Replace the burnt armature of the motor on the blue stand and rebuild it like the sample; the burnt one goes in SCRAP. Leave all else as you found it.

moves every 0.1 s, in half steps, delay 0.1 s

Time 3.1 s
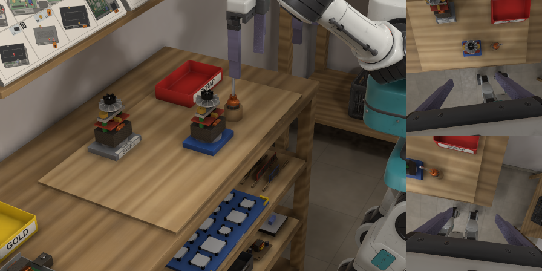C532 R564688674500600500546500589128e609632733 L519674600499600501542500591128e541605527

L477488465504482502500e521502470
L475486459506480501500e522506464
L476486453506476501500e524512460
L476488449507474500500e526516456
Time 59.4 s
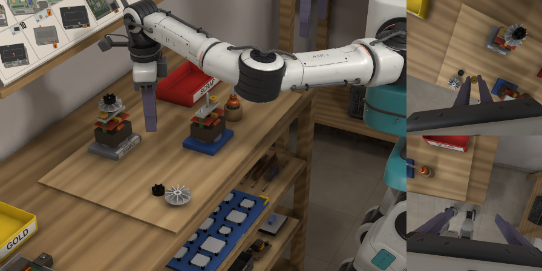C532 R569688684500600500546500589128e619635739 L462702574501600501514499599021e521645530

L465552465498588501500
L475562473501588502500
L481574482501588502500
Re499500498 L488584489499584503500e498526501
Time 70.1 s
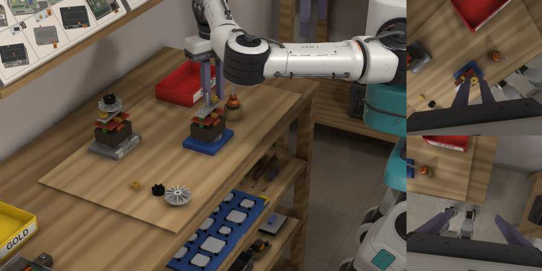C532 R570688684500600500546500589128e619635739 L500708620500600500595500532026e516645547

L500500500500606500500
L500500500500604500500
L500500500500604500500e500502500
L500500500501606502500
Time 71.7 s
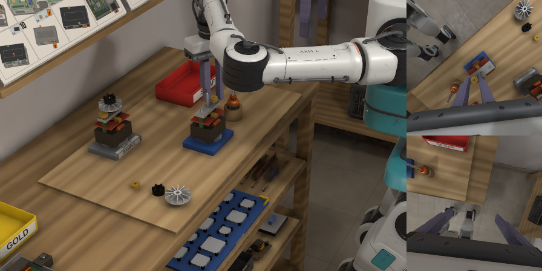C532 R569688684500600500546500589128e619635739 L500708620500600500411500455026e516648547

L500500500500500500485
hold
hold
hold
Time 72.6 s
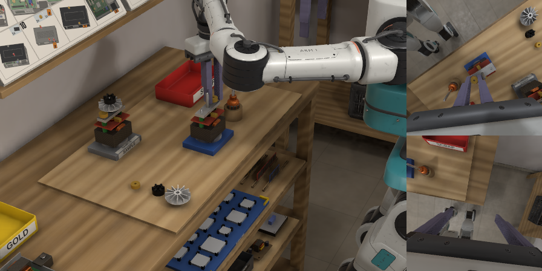C532 R569688684500600500546500589128e619634739 L500708620500600500431500427021e516647547

L500500500500390500500e502492499
L500500500500390500500
L500500500500392500500
L500500500500392500500
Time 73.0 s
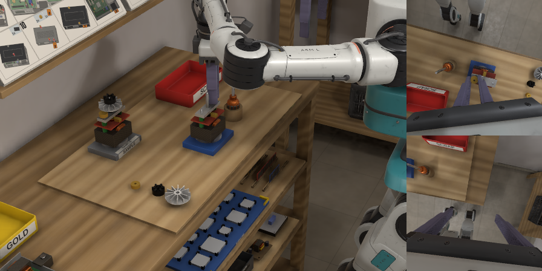C532 R569688684500600500546500589128e619635739 L500708620500600500508500400021e516647547

L500500500500390500500e500494500
L500500500500390500500
L500500500500392500500
L500500500500392500500e499496503
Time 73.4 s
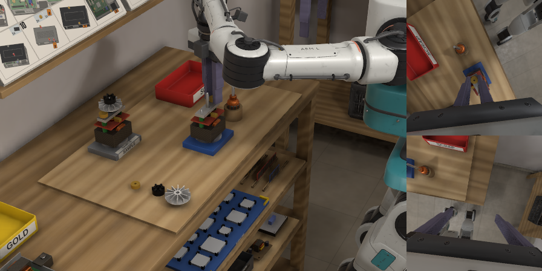C532 R569688684500600500546500589128e619635739 L500708620500600500579500439021e516646547

L500500500500390500500
L500500500500390500500e501490502
L500500500500392500500
L500500500500392500500
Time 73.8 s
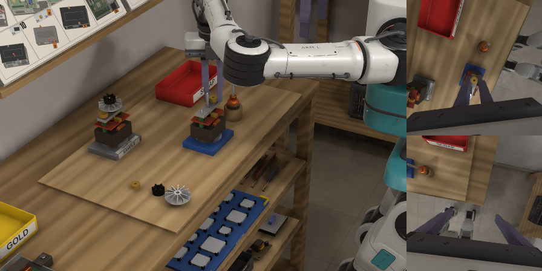C532 R570688684500600500546500589128e619635739 L500708620500600500598500518021e516644546

L500500500500390500500
L500500500500390500500e499494503
L500500500499392498500
L500500500499392498500
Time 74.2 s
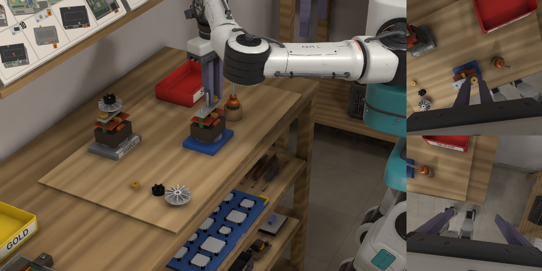C532 R569688684500600500546500589128e619634739 L500708620500600500553500585021e516644547

L500500500500390500500e501492502
L500502500500390500500
L500502500500392500500
L500502500500392500500e501490502
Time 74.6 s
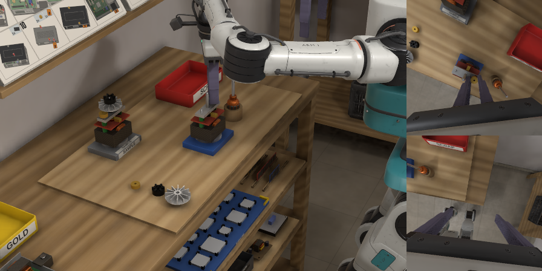C532 R570688684500600500546500589128e619635739 L500708620500600500472500596021e516643547

L500502500500390500500
L500502500500390500500
L500502500500398500510
L500502500500438500505
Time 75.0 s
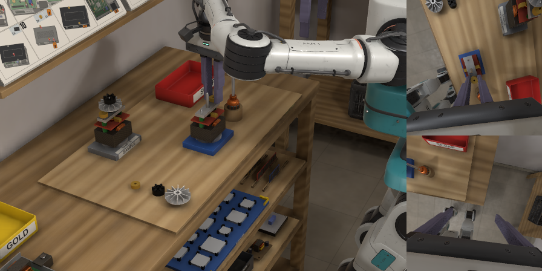C532 R570688684500600500546500589128e619635739 L500708620500600500411500546021e516641547

L500502500500480500500
hold
L501498502500500500500
hold
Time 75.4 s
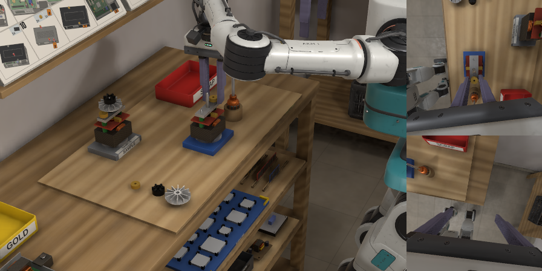C532 R570688684500600500546500589128e619635739 L500708620500600500407500537026e516642547

L498500501500508500500
L498500501500546500500
L500498500500588500500e500500500
L502498499500606500500
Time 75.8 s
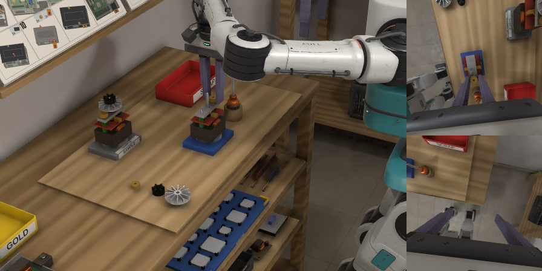C532 R569688684500600500546500589128e619635739 L500708620500600500425500567026e516642547

L500500500500608500500
L499502498500610500500e500502500
L500500500500610500500
L500498500500608500500
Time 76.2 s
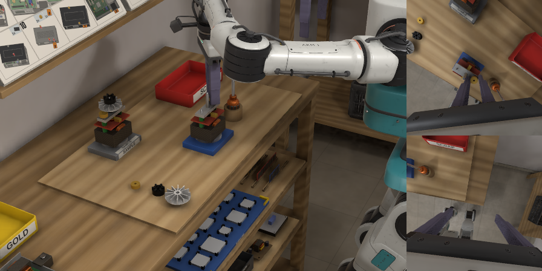C532 R570688684500600500546500589128e619635739 L500708620500600500500500600026e516643547

L500500500500608500500
L500502500500610500500e500500500
L500500500500610500500
L500498500500608500500
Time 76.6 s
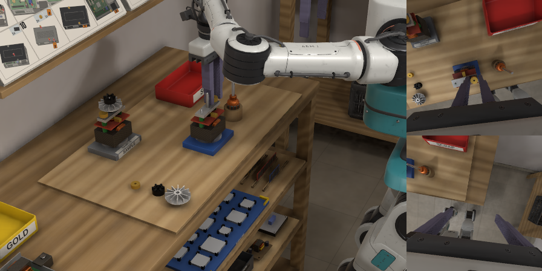C532 R569688684500600500546500589128e619635739 L500708620500600500574500567026e516644547

L500500500500608500500
L500500500500608500500e500500500
L500502500500610500500
L500500500501610502500
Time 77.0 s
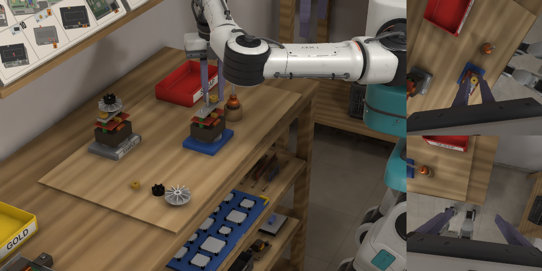C532 R570688684500600500546500589128e619635739 L500708620501600500600499490026e516645547

L500500500501608502500
L500500500500608500500e500500500
L500500500498610501500
L500500500500610500500
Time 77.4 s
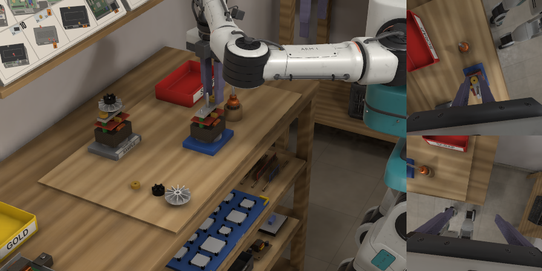C532 R569688684500600500546500589128e619635739 L500708620500600500560500420026e516646547

L500500500500608500500
L499500498500608500500e500500500
L500500500500610500500
L500500500500610500500
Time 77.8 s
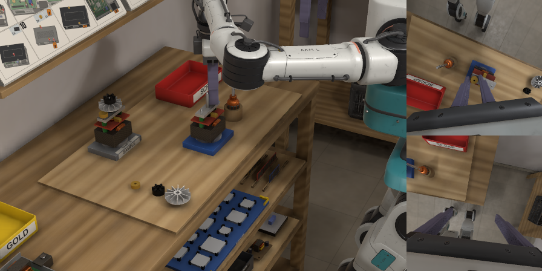C532 R570688684500600500546500589128e619635739 L500708620500600500480500402026e516647547

L500500500500608500500e500500500
L500500500500608500500
L500500500502602499500
L500502500502562499500
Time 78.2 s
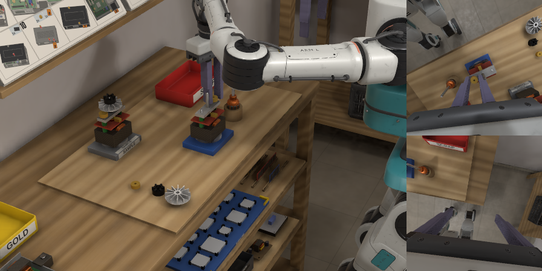C532 R570688684500600500546500589128e619635739 L500708620500600500415500447026e516648547

L498500501500520500500
hold
L500500500500500500485
hold
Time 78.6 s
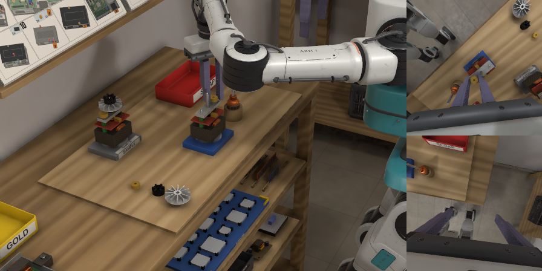C532 R570688684500600500546500589128e619635739 L500708620500600500411500455026e516648547

hold
hold
L500500500
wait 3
L500500500500454500500
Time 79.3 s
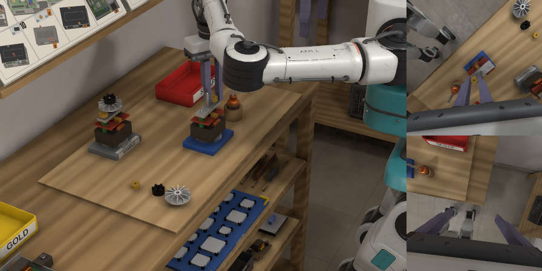C532 R569688684500600500546500589128e619635739 L500708620500600500411500455021e516648547

L500500500500408500500e500494500
L500500500500392500500
L500500500500392500500
L500500500500392500500e502490499
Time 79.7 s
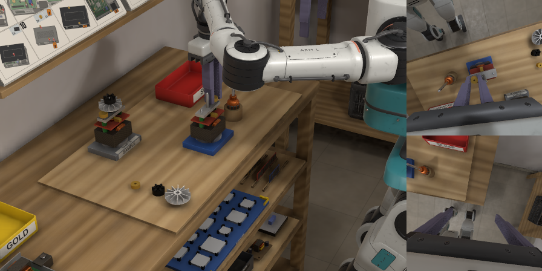C532 R570688684500600500546500589128e619634739 L500708620500600500457500410021e516647547

L500500500500390500500
L500500500500390500500
L501500502500392500500
L501500502500392500500
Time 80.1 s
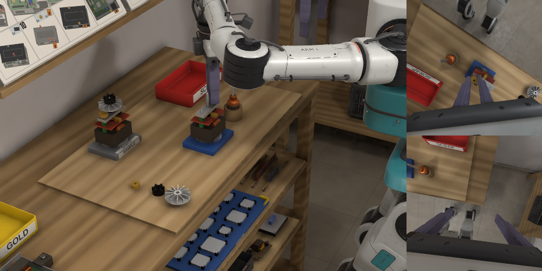C532 R569688684500600500546500589128e619635739 L500708620500600500538500408021e516646547

L501500502500390500500e499494503
L501500502500390500500
L501500502500392500500
L501500502500392500500e501490502
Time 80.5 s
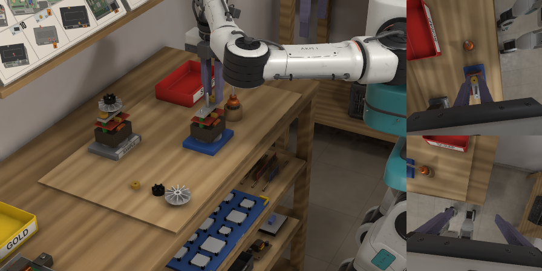C532 R569688684500600500546500589128e619635739 L500708620500600500594500466021e516646547

L501500502500390500500
L501500502500390500500
L501500502500392500500
L501500502500392500500e501492502
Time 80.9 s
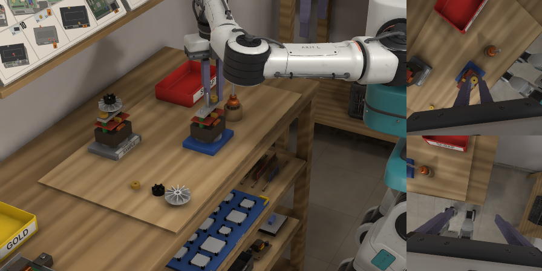C532 R569688684500600500546500589128e619635739 L500708620500600500588500547021e516644547

L500500500500390500500
L500500500500390500500
L500500500500392500500
L500500500500392500500e500494500
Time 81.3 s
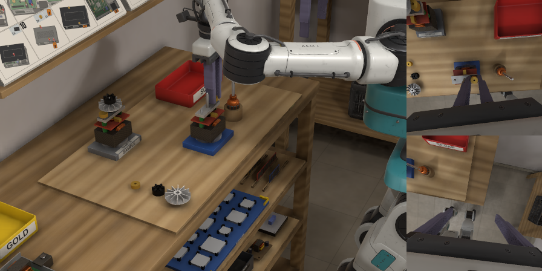C532 R570688684500600500546500589128e619635739 L500708620500600500524500597021e516644547

L500500500500390500500
L500500500500390500500e502490499
L500500500500392500500
L500500500500392500500
